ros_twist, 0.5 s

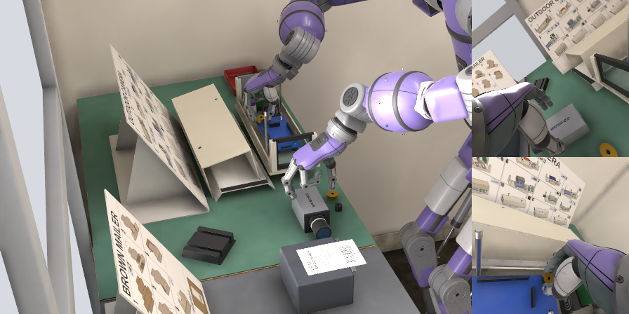R 506 -155 37, 0 1 -100, 85 -53 0, 18, tips 14 29 124, 24 61 125, 6 62 125, -10 43 56. L 489 195 41, 0 0 -100, -100 1 0, 70, tips 15 -4 125, 24 -89 126, 7 -90 125, -10 -41 66. Base. Camera 900 1457 959, -17 -83 -53, -97 23 -6

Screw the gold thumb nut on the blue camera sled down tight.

right_twist: {linear: {x: 0.000, y: 0.000, z: 0.000}, angular: {x: -0.01, y: 0.00, z: -0.05}}
right_gripper: {position: 0.004}
right_thumb: {thumb_x: -0.003, thumb_y: -0.015, thumb_z: 0.005}
right_index: {index_x: 0.002, index_y: 0.009, index_z: 0.003}
right_middle: {middle_x: 0.001, middle_y: 0.009, middle_z: 0.005}
right_ring: {ring_x: 0.000, ring_y: 0.000, ring_z: 0.000}
left_twist: {linear: {x: 0.000, y: 0.000, z: 0.000}, angular: {x: 0.00, y: 0.00, z: 0.00}}
left_gripper: {position: 0.070}
left_thumb: {thumb_x: 0.000, thumb_y: 0.000, thumb_z: 0.000}
left_index: {index_x: 0.000, index_y: 0.000, index_z: 0.000}
left_middle: {middle_x: 0.000, middle_y: 0.000, middle_z: 0.000}
left_ring: {ring_x: 0.000, ring_y: 0.000, ring_z: 0.000}
cmd_vel: {linear: {x: 0.000, y: 0.000}, angular: {z: 0.000}}
